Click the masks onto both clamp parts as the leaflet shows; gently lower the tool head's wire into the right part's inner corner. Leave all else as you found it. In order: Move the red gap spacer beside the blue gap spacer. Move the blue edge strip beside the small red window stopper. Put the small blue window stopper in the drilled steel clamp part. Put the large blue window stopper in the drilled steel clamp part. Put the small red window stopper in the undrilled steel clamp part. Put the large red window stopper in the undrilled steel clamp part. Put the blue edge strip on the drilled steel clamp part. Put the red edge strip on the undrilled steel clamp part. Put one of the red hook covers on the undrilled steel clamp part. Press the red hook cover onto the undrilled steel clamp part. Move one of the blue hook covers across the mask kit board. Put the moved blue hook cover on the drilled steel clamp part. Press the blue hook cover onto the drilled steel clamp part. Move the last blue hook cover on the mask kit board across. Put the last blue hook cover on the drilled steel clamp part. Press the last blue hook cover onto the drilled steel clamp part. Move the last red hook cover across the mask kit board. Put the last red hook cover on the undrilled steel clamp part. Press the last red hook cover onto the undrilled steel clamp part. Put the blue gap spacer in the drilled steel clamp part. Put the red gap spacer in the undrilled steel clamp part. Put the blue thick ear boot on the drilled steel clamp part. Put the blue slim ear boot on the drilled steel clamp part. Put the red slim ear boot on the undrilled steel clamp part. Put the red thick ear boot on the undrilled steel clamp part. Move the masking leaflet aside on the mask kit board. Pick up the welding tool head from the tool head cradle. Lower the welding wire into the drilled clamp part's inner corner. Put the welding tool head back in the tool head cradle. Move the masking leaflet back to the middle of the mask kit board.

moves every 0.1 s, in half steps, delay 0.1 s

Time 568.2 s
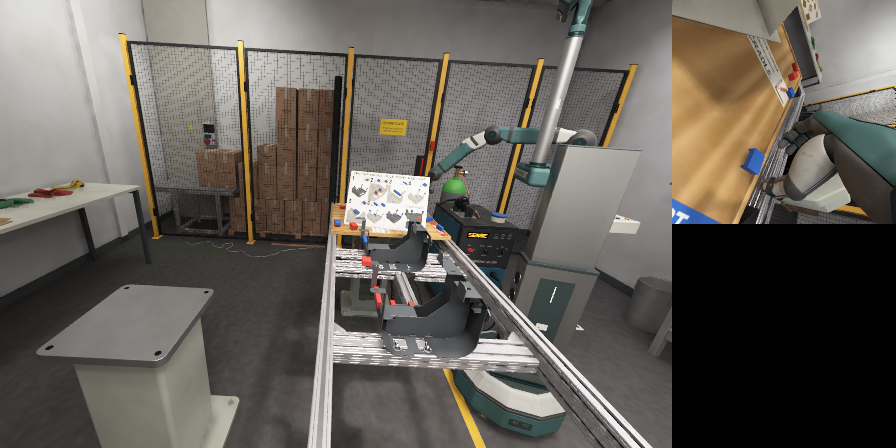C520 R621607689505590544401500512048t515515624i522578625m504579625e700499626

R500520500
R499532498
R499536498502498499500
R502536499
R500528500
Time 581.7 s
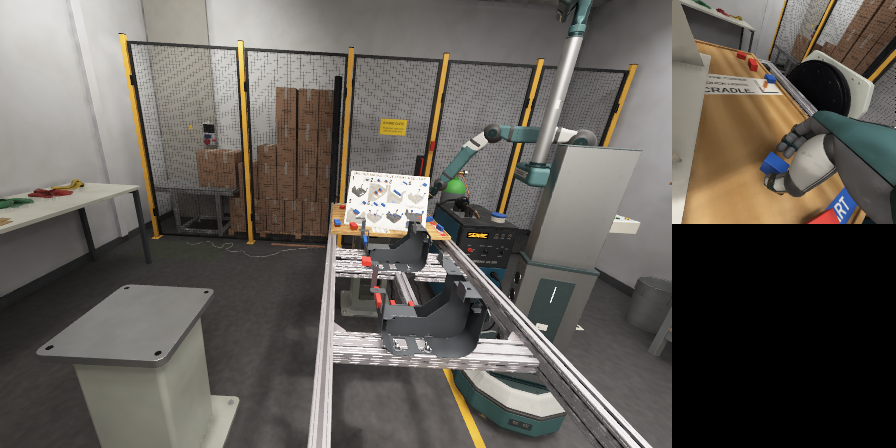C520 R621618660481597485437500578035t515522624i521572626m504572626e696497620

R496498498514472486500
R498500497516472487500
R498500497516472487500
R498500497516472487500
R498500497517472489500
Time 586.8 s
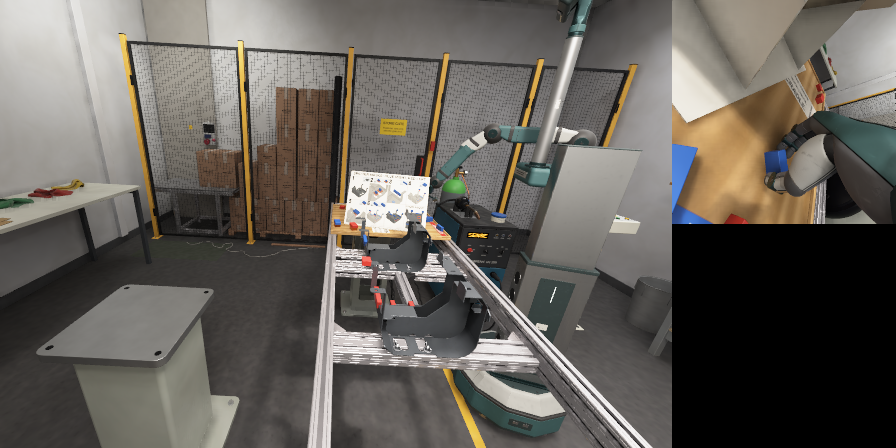C520 R620618660509594533400507507034t515522624i521572626m504572626e693497616

R499498503489516505500
R501498502486524507500
R501500502484526508500
R501500502484526508500
R502500503484526508500
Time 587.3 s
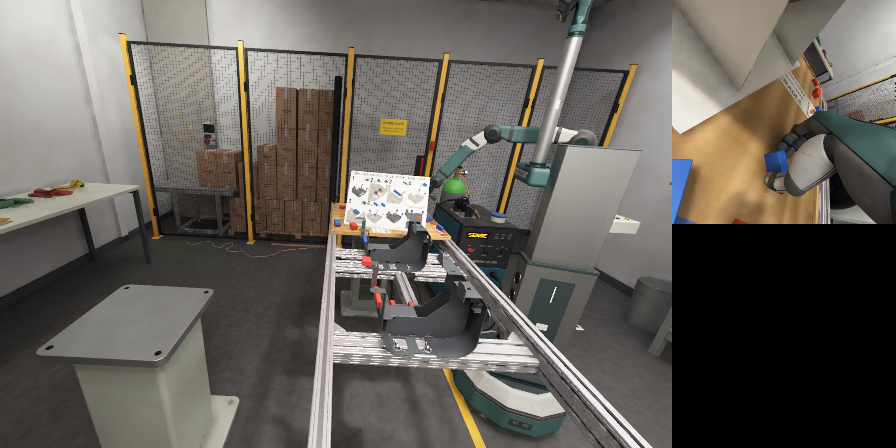C520 R620618660508597524402504520034t515522624i521572626m504572626e694498617

R501498504484524508500
R501500502485524510500
R501500502485524510500
R502500503486524507500
R501498502491514504500
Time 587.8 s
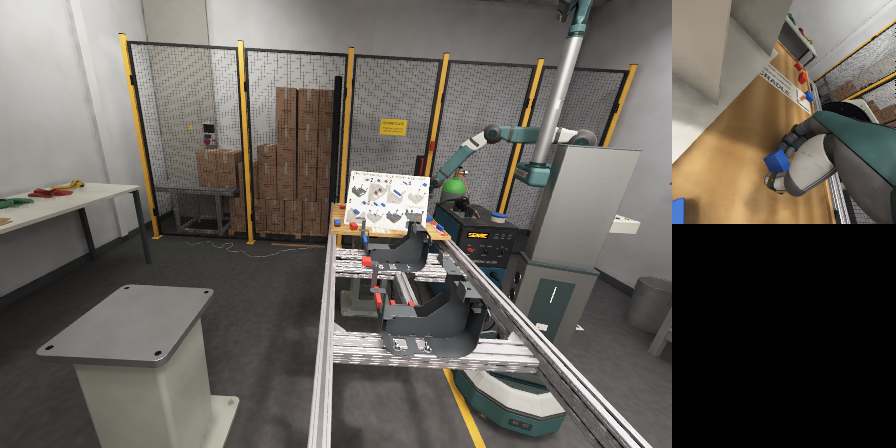C520 R620618660503600506410500544034t515522624i521572626m504572626e695498618

hold
hold
hold
R501500502497508502500
R502500503493514507500
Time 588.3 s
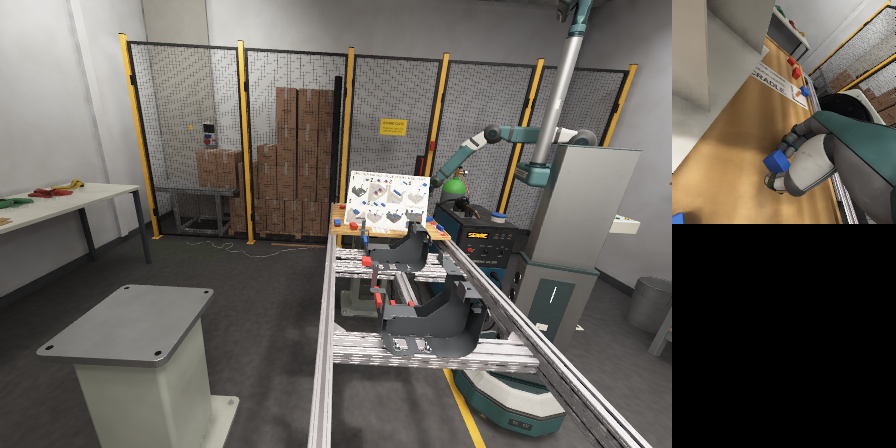C520 R620618660502600502413500549034t515522624i521572626m504572626e695498618

R502500503489520509500
R502500503486526512500
R502500503484528513500
R502500503486526512500
hold
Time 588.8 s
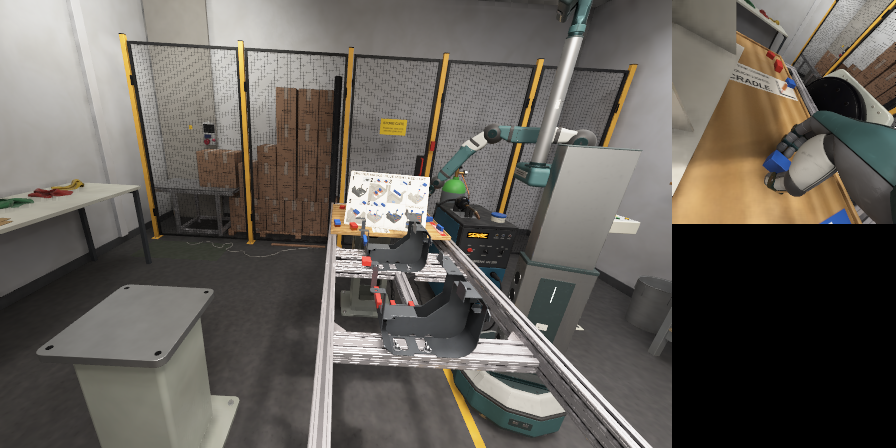C520 R620618661492599492425499566034t515522624i521572626m504572626e695498619

R500500500501498497500
R499500498509484492500
R499500498514476488500
R499500498517472489500
R498500497517472489500
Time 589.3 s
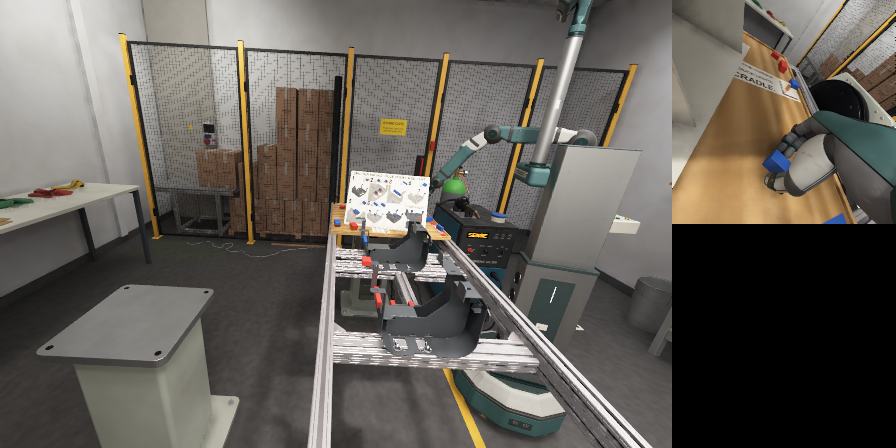C520 R620618661498600498417499556034t515522624i521572626m504572626e695498619

R499500496517472489500
R499498496518472491500
R499498496518472491500
R499500496518472491500
R499500496518472491500
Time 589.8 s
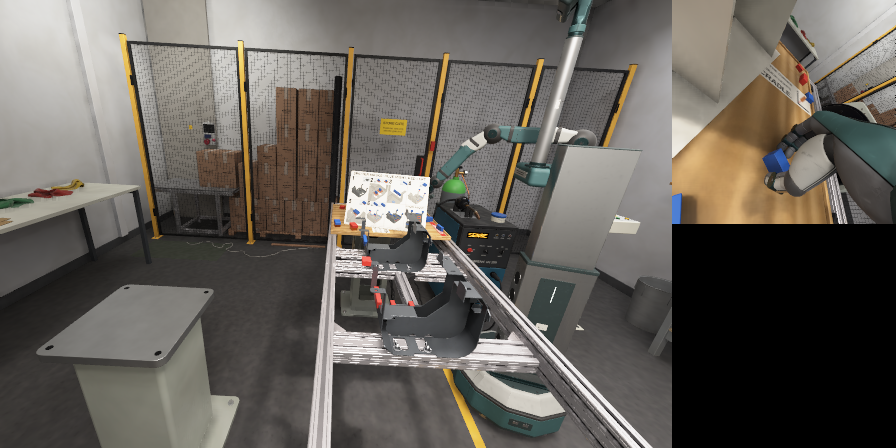C520 R620618661506599515405501533034t515522624i521572626m504572626e694498618

R499500496518472491500
R498500497518472491500
R501500497518472491500
R501500497516476492500
R501498497510482493500
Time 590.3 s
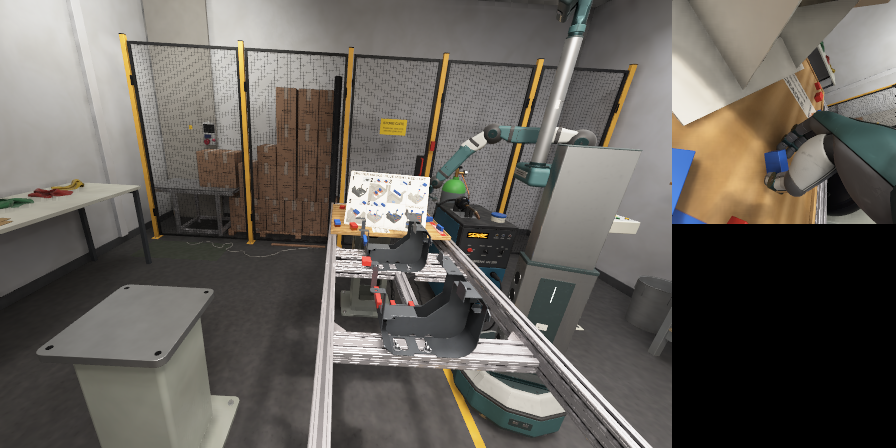C520 R620618660508594533400506508034t515522624i521572626m504572626e693498616

R500498500500500500500
R499498503489516505500
R502500503484524508500
R502500503484526508500
R501500502484526508500
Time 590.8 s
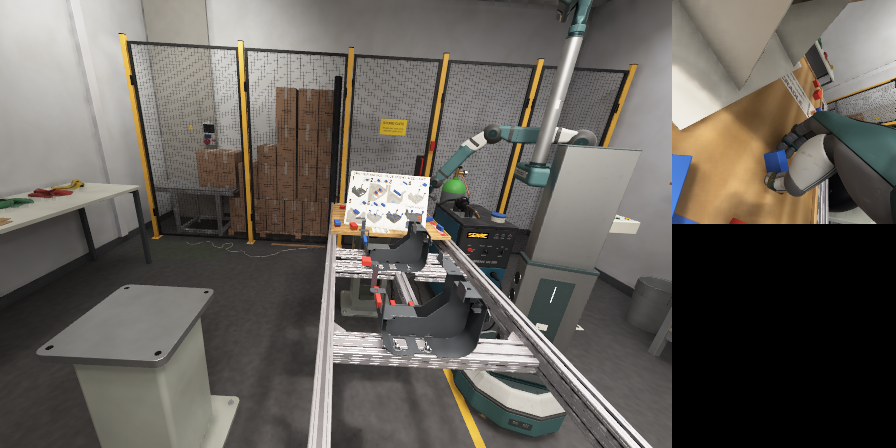C520 R620618661508596526402504517034t515522624i521572626m504572626e694498617

R501500502484526508500
R502500503485526510500
R501498504485524510500
R501498502484524508500
R501500502486524507500
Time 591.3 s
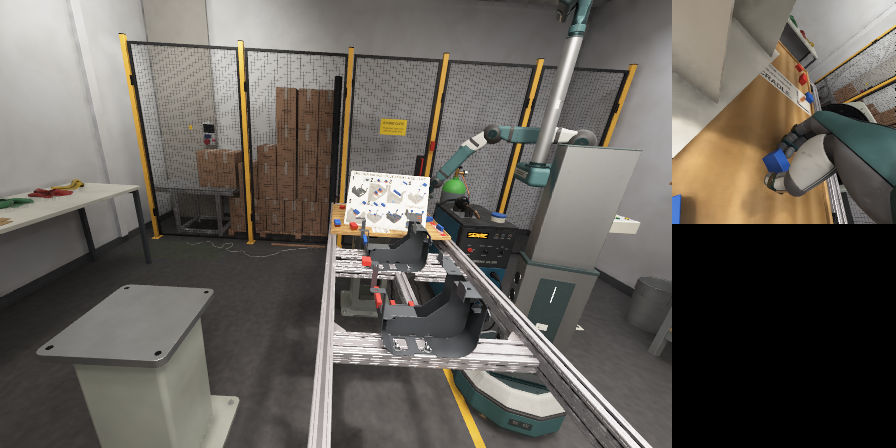C520 R620618661504600508409500542034t515522624i521572626m504572626e694498618

R501500502492514506500
hold
hold
hold
R501500502497506502500
R501500502492514506500
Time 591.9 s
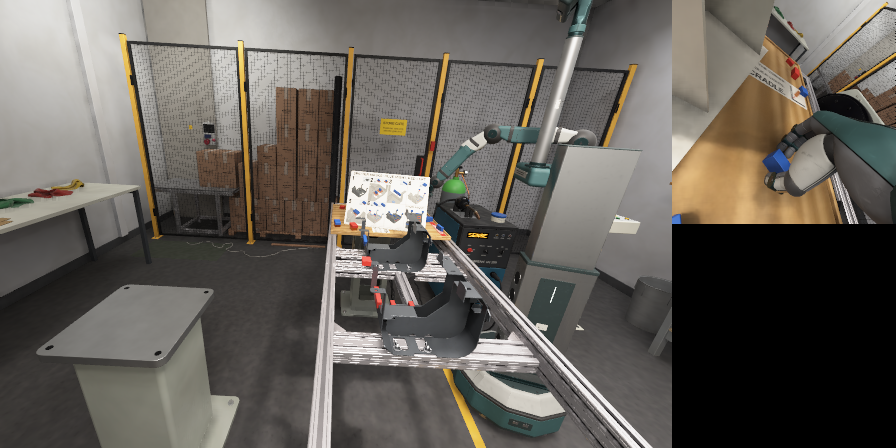C520 R620618661501600504412499548034t515522624i521572626m504572626e695498618

R502500503487520509500
R502498503485526510500
R502498503484528513500
R503498505484526513500
R503500505487522509500
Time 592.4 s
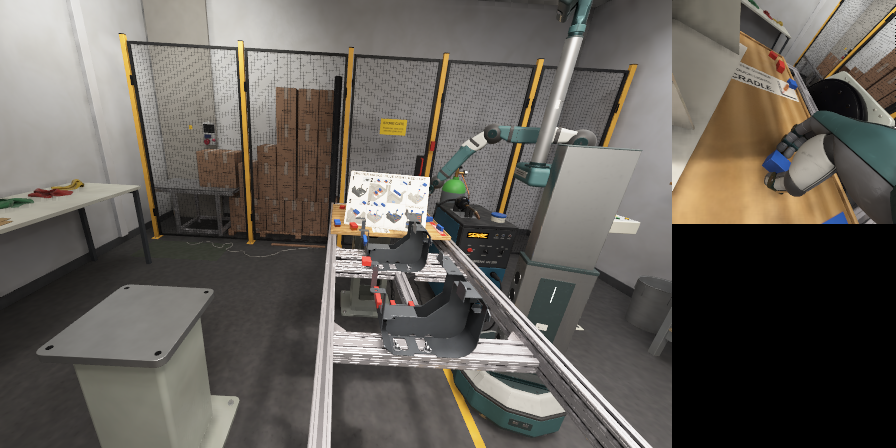C520 R620618661493600493423499564034t515522624i521572626m504572626e695498619

R502500503492514506500
R500500500502496499500
R498500497511482491500
R498500497513474487500
R498500497516472487500
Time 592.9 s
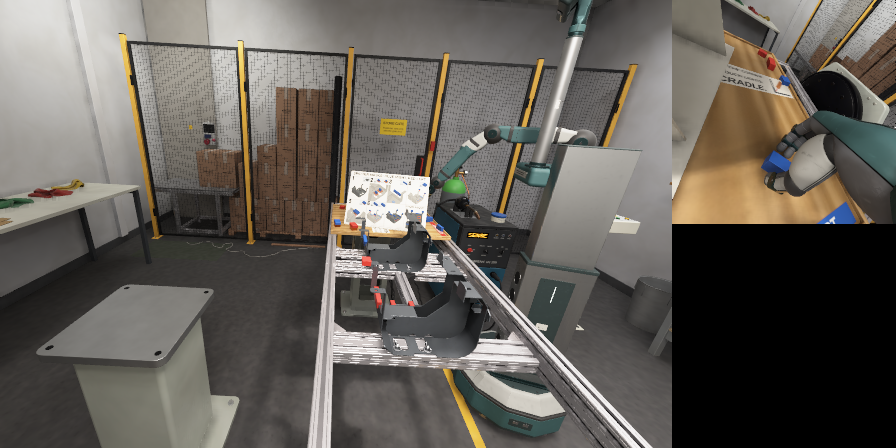C520 R620618661493599492424500566034t515522624i521572626m504572626e695498619

R498500497517472489500
R498500497517472489500
R498498497517472489500
R499498496518472491500
R499498496518472491500
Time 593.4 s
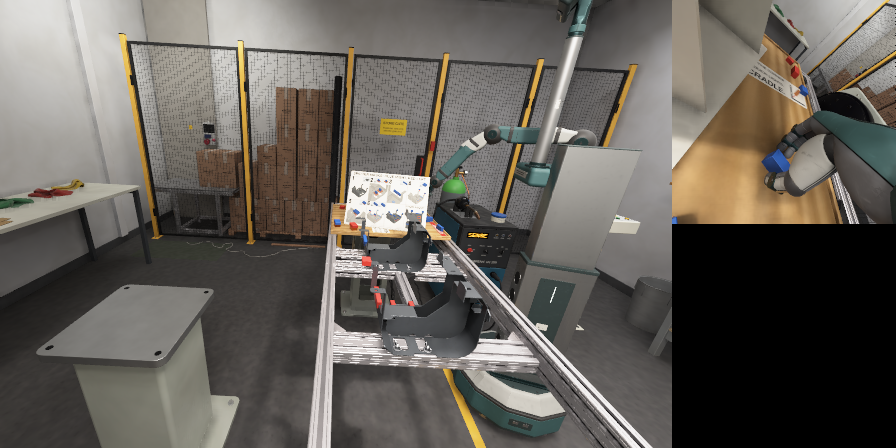C520 R620618661503600505411501546034t515522624i521572626m504572626e695498618

R501500497518472491500
R499500498516474492500
R499500496516474492500
R499500496518472491500
R501500497518472491500
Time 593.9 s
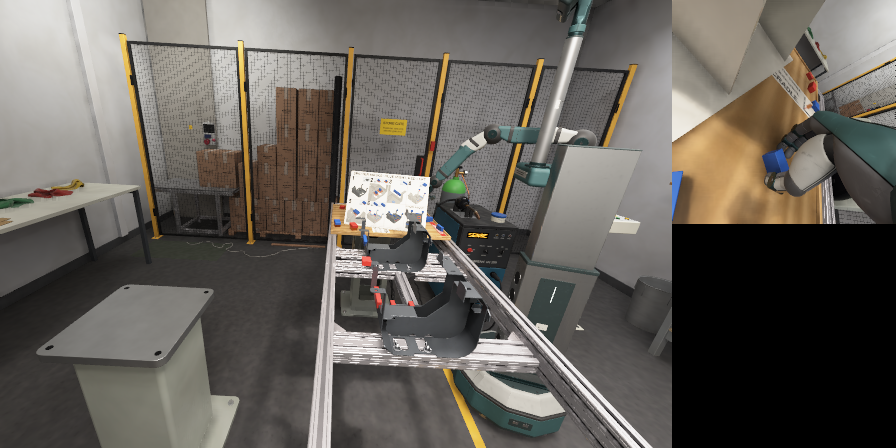C520 R620618661508597524402504519034t515522624i521572626m504572626e694498617

R501500497514476493500
R501500497510484493500
R500500500500500500500
R501498502490516507500
R502498503484524508500
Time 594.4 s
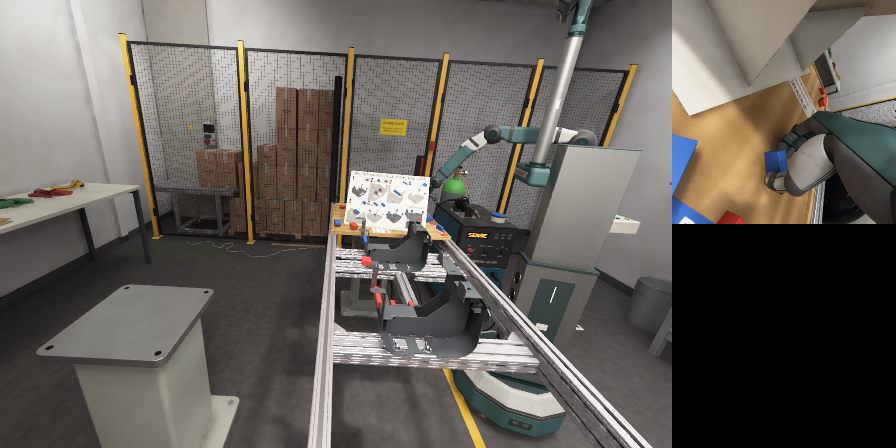C520 R620618661509594533400507507034t515522624i521572626m504572626e693498616

R502500503484526508500
R499500503484526508500
R499498503484526508500
R501498502484526508500
R502500503484524508500
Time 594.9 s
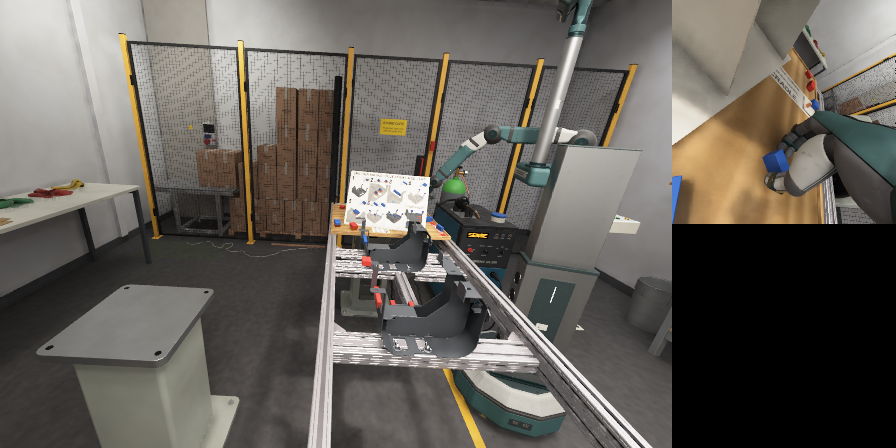C520 R620618661507598517404502529034t515522624i521572626m504572626e694498618

R502500503485524510500
R501500502487524509500
R501498502492514506500
hold
R500500500
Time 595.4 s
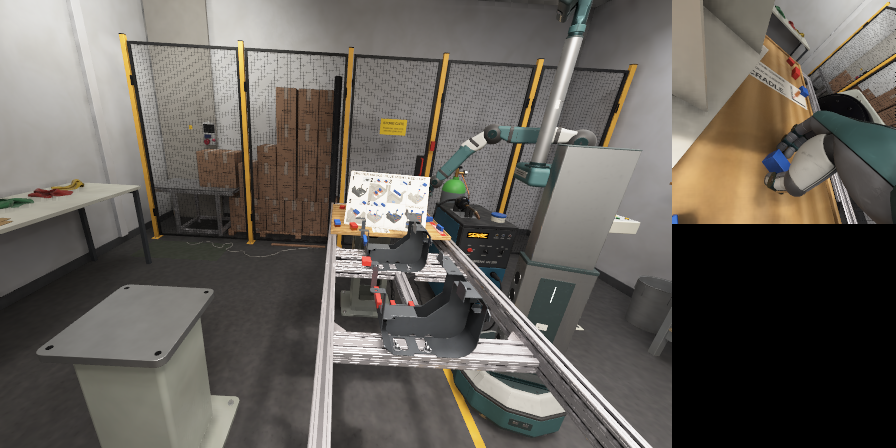C520 R620618661502600504412500548034t515522624i521572626m504572626e695498618

R500500500500500500500
R500500500498502501500
R501500502497506502500
R501500502493512504500
R501500502488520508500
R501500502485524510500
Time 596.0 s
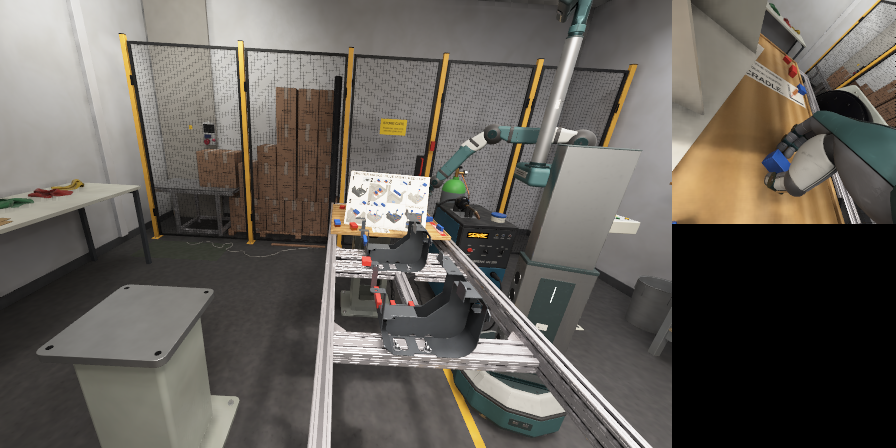C520 R620618661500600500415500553034t515522624i521572626m504572626e695498619

R502500503487524509500
R502500503488520508500
R501500502492514506500
R500500500495508503500
hold
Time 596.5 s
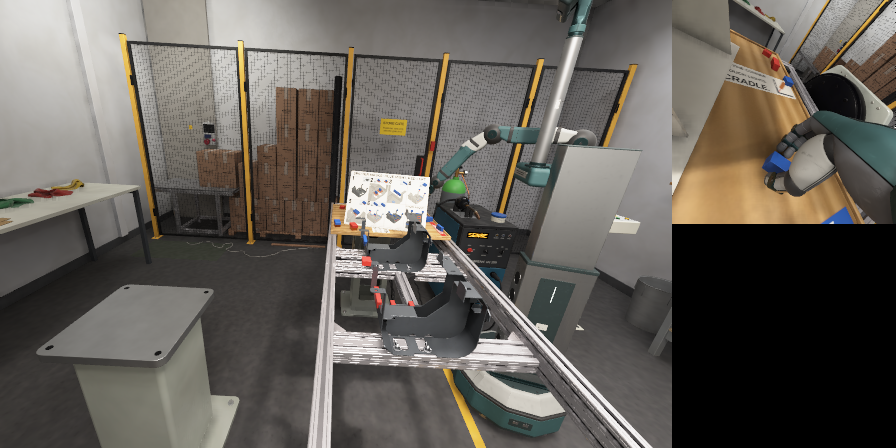C520 R620618661492599490426500567034t515522624i521572626m504572626e695498619

hold
R503498501t500505500i500493499m500494499
hold
Rm500494500
Rt500504500i500496500m500495500
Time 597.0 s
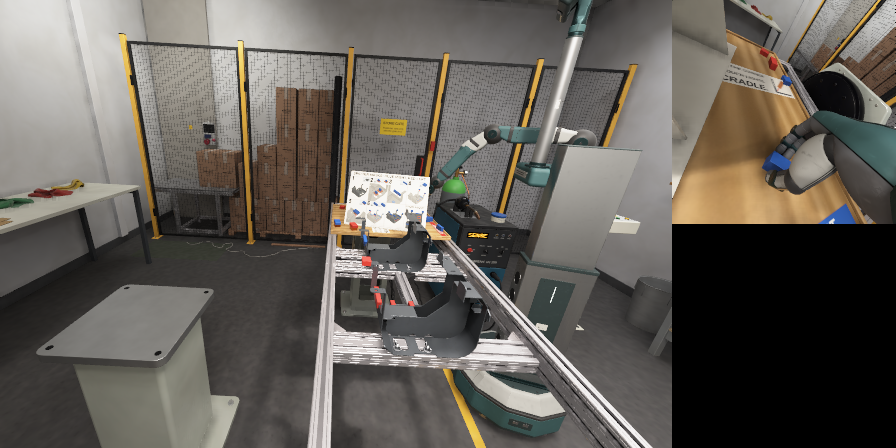C520 R620618661491599490427500568025t515526624i521566625m504567625e695498620

Rt500504500i500496500m500496500
R500500500t500504500m500495500
Rt500504500i500496500m500495500
Rt500504500i500496500m500495500
Rt500504500i500496500m500495500
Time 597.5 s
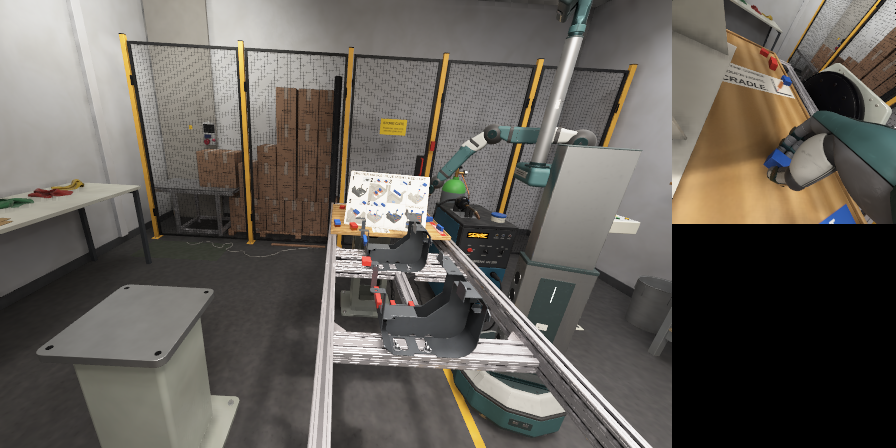C520 R620618661491599490427500568013t516532624i521560625m504559625e695498620

Rt499500500i500495500m500495500
Rt500504499i500498499m500499499
Rt501512496i500494498m500498498
Rt502520493i500491496m500496497
Rt502520493i499490496m500494497
R500496500i499489496m500493497
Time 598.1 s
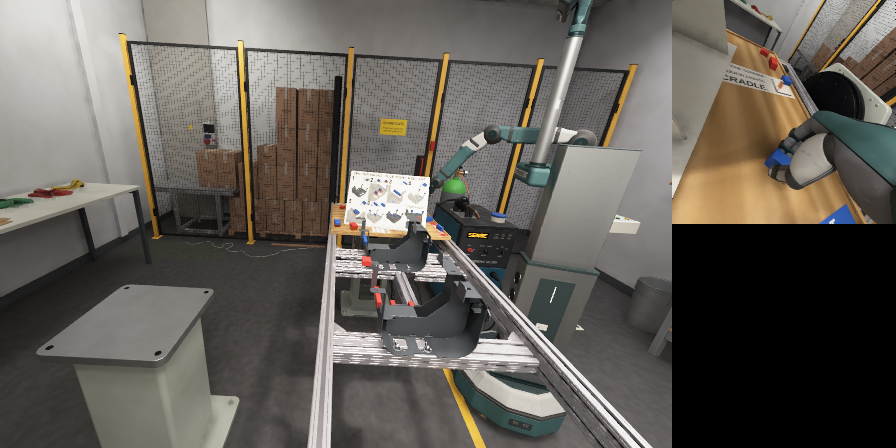C520 R620618661491599490427501568008t516534624i521557625m504558625e695498620

R500474500t501518494
R506452506500502500500m500493497
R531444525500506500500
R557446549502510499500
R571456563502512499500
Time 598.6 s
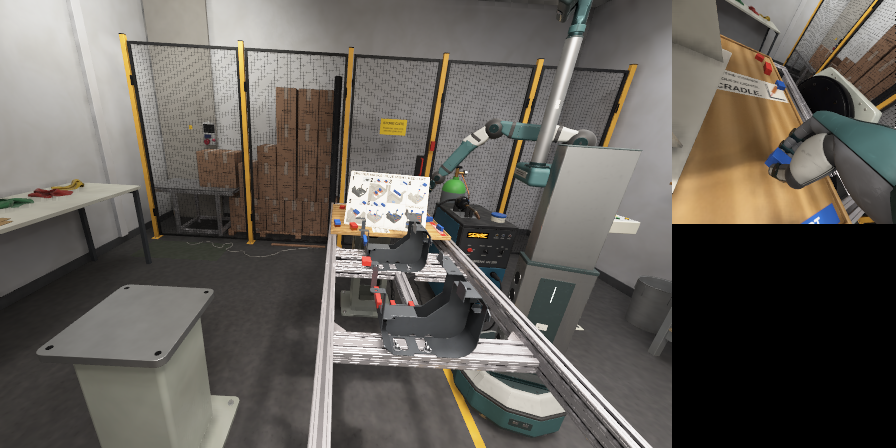C520 R624608665491599490429500570008t516535624i520557625m504558625e699487622

R577468569502514499500
R582474568501514497500
R583474567501514497500
R587476565501514497500
R590476563501514497500
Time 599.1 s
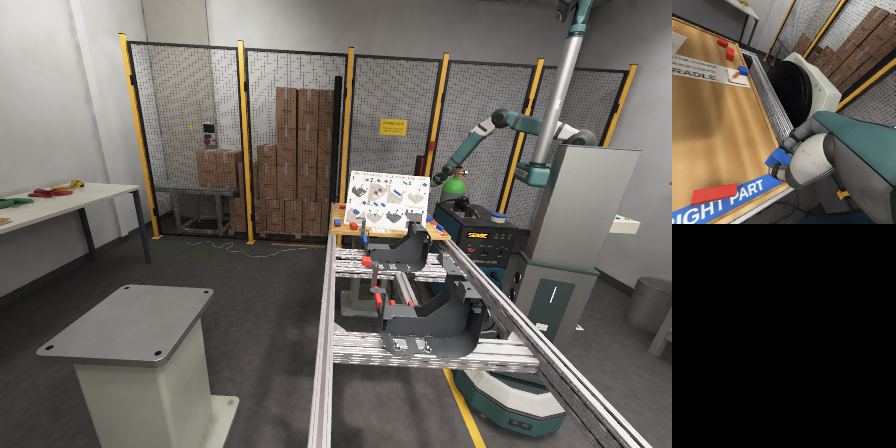C520 R645600683491599493439500579008t516535624i520557625m504558625e709476631

R591474557501514497500
R593474553501514497500
R595476552502514496500
R597474551503514498500
R598474546501516497500
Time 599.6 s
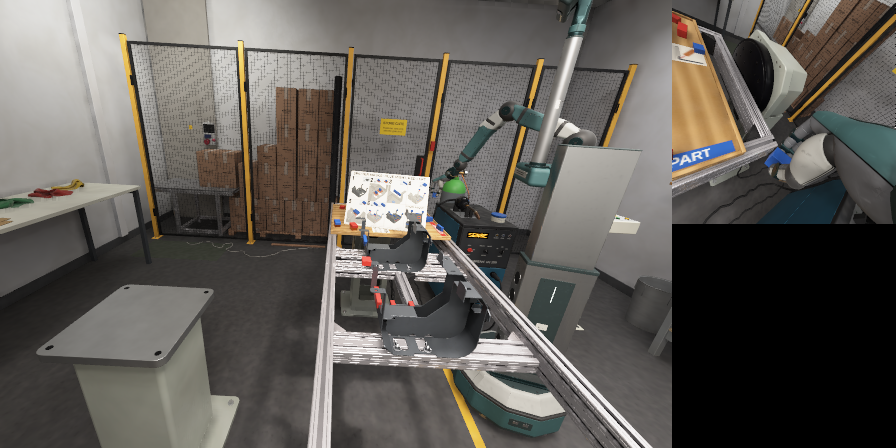C520 R669593697493600496450500586008t516535624i520557625m504558625e722467637

R602474540501516497500
R601474536501516497500
R604472534501514497500
R604474529501514497500
R604474527501516497500
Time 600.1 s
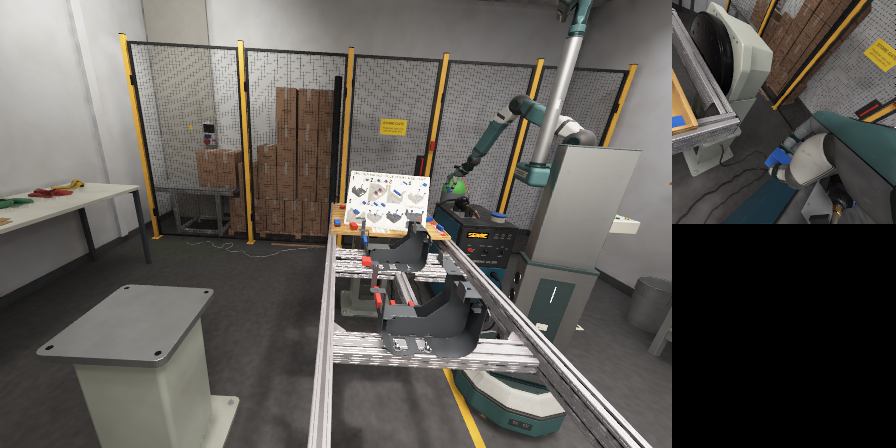C520 R696586707494600498463500593008t516535624i520557625m504558625e736459640

R607472523501516497500t500517494
R608472517499516496500
R609474512499516496500
R606474511501516497500
R590476509501514497500
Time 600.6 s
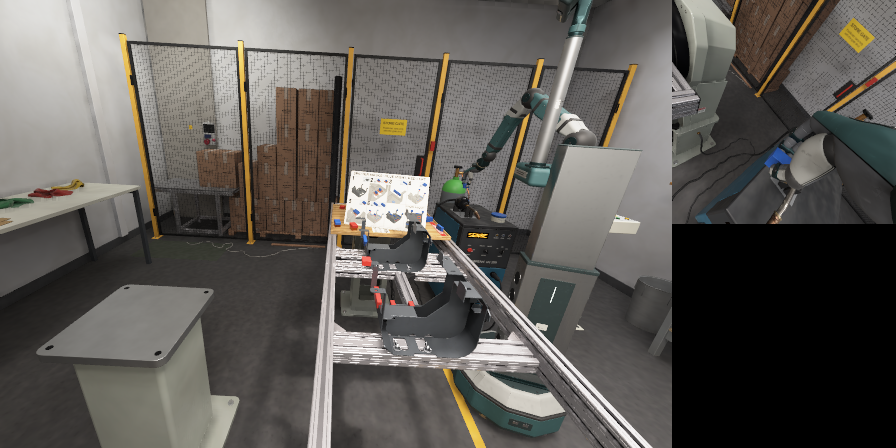C520 R723579711496600499478500597008t515535624i520557625m504558625e750451640

R572482507501510497500
R544490504
hold
hold
R503500501500500500500
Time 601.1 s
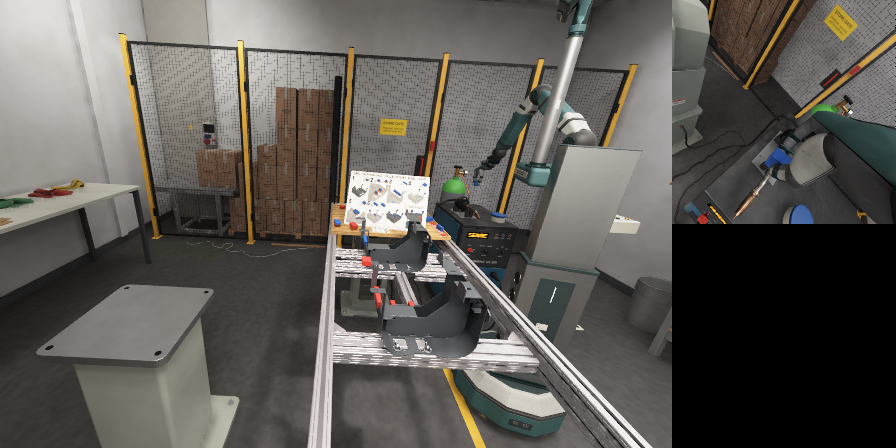C520 R736576712498600500484500599008t515535624i520557625m504558625e754449639

hold
hold
hold
hold
hold
R528502498500506500500
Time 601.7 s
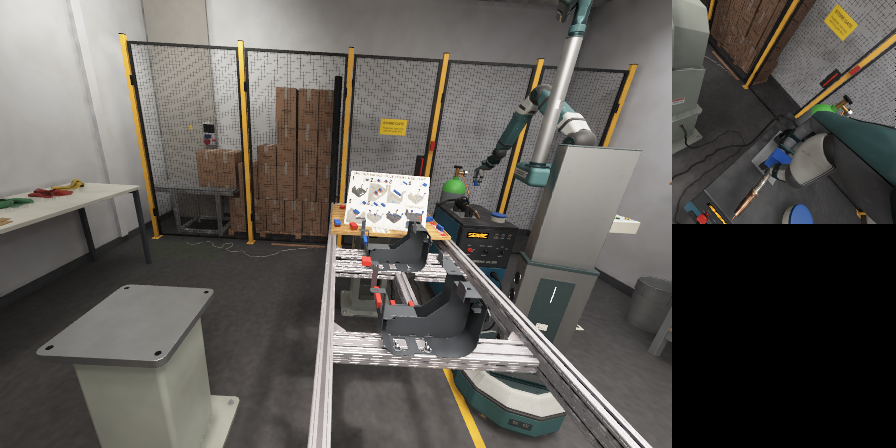C520 R736576712498600500484500599008t515535624i520557625m504558625e755449639

R555506497498512501500
R582512493499520503500
R603516492499524503500
R611518491501526502500
R612518488501526502500
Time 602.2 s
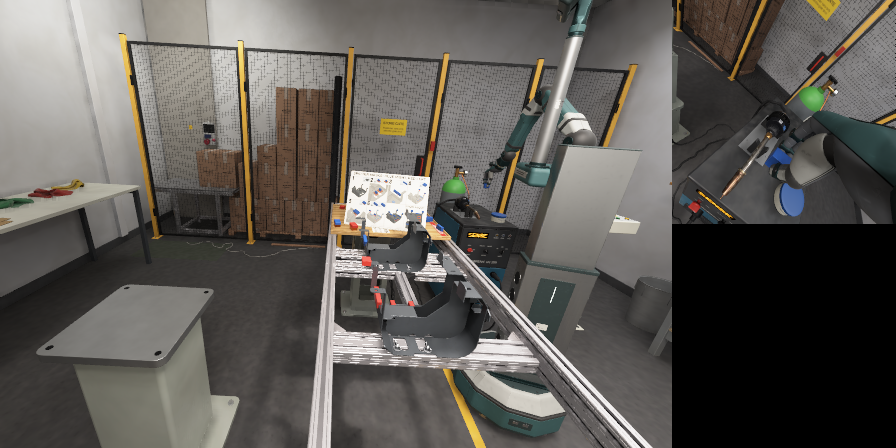C520 R758579710496600500502500600008t515535624i520557625m504558625e765449640

R613516485501528502500
R614516479499528503500
R612518473499528503500
R610518467501528502500
R609518461501528502500
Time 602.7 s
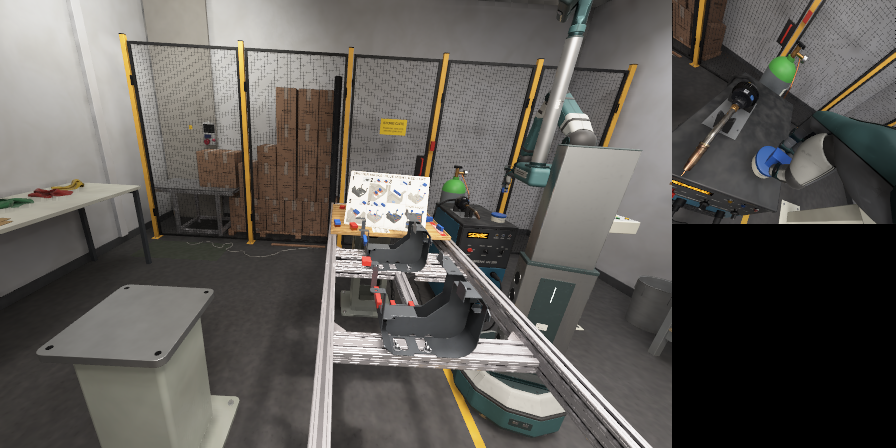C520 R784583705493600501525500597008t515535624i520557625m504558625e776450641

R608518457501528502500
R608518452501528502500
R604518450501528502500
R600518445501530502500
R599518439501530502500
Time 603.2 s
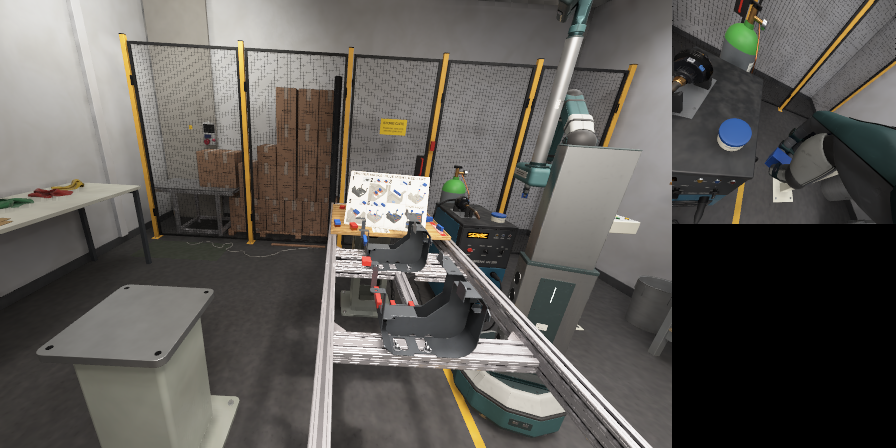C520 R811588693491600505550500587008t515535624i520557625m504558625e792453638

R595518434501530502500
R592518429501530502500
R589520424501530502500
R585520422503530501500
R580518418503530501500
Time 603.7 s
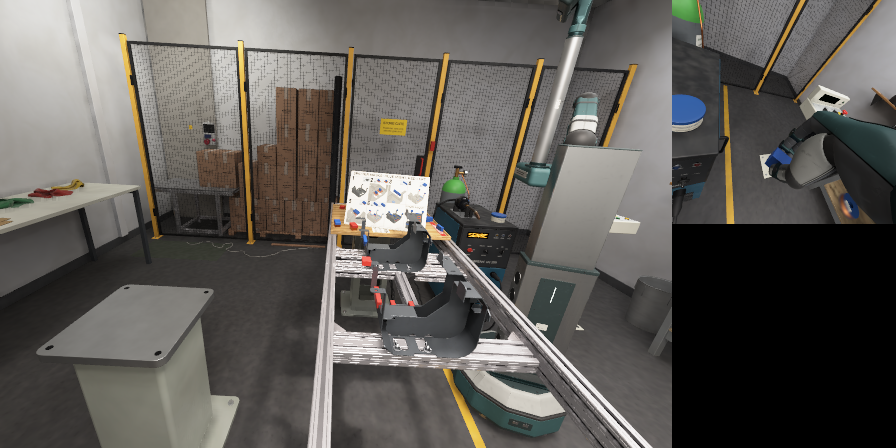C520 R836594673491599510574500568008t515535624i520557625m504558625e811456631

R575520414501530502500
R572520409501530502500
R568518411503530501500
R558516421503526501500
R546514436501522502500
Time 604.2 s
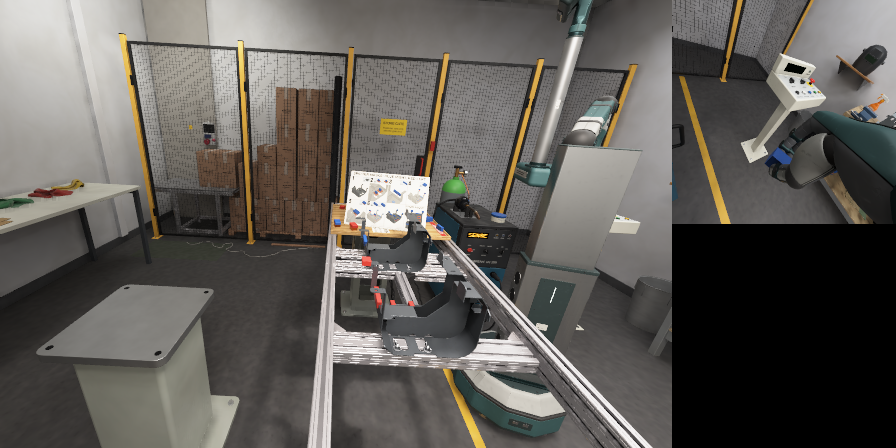C520 R853599652493599515589500545008t515535624i520557625m504558625e825460621

R528508462500512500500
R512502485
hold
hold
hold
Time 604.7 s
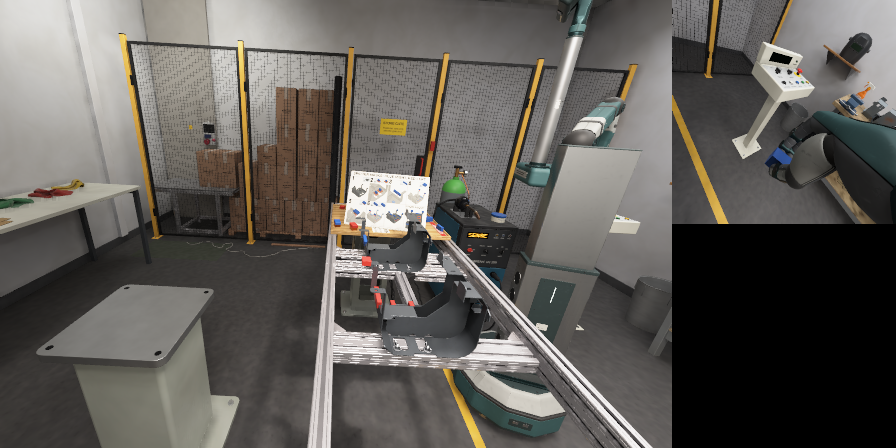C520 R857600647493599515591500541008t515535624i520557625m504558625e827461618

hold
hold
R499500498
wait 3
B498500503
B493500510
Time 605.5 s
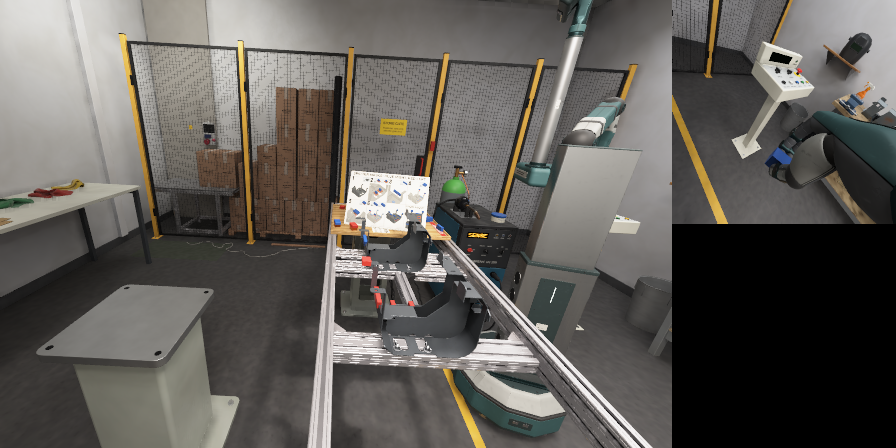C520 R857600647493599515591500541008t515535624i520557625m504558625e827461618

B485500521
R497498499 B476499533
B468499545
B461498553
B455498561
